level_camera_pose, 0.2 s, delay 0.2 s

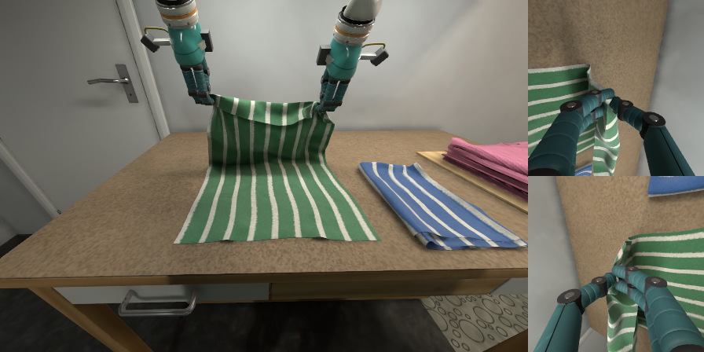R 151 79 471, 0 86 52, 1 52 -86, 0, tips 0 -9 145, 12 3 146, -12 5 146. L -141 57 472, 0 86 52, 0 -52 86, 0, tips 0 -1 144, 12 -10 148, -12 -17 145. Base. Head 0 32. Camera 1066, 0 52 85, 100 0 0
R538520368500586552501552414000t500500500i500500500m500500500 L465514368500586552500448586000t500500500i500500500m500500500 B500500500 E500500

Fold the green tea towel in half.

R538522357500592539501539408000t500516492i500489494m500488494 L465516356500592539500461592000t500485491i500518492m500506498
